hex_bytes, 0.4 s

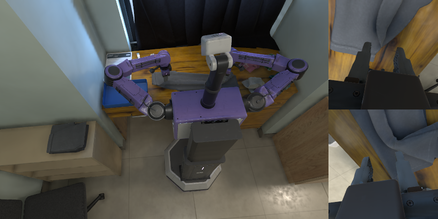R 365 1067 815, 0 100 0, 27 0 96, 40. L -43 1068 830, -1 100 9, 26 9 -96, 40. Base. Camera 1179, -4 88 47, 100 4 0

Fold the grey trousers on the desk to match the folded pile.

83197F84A8776809D236780080080080080080093D800800800
